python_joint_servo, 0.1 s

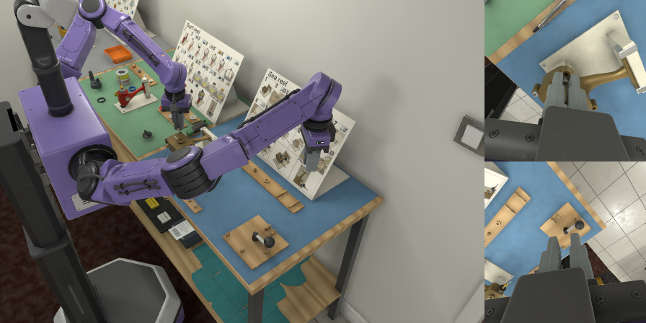R joints 138 51 49 62 -18 -130 75, 540 -466 331, 0 0 -100, -42 -91 0, 15. L joints 135 29 49 118 -39 -73 138, 414 100 134, 0 0 -100, 78 -62 0, 8. Torso joints 715. Base. Camera -10 -1050 1043, 38 64 -67, 86 -51 0
right.servo_j([2.417, 0.889, 0.863, 1.077, -0.315, -2.269, 1.311])
right.gripper.move(0.015)
left.servo_j([2.358, 0.504, 0.854, 2.056, -0.676, -1.276, 2.414])
left.gripper.move(0.008)
torso.move(0.715)
base.move(0.000, 0.000, 0.000)

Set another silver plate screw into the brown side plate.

right.servo_j([2.418, 0.890, 0.863, 1.079, -0.315, -2.270, 1.312])
left.servo_j([2.345, 0.495, 0.844, 2.054, -0.696, -1.253, 2.420])
left.gripper.move(0.000)
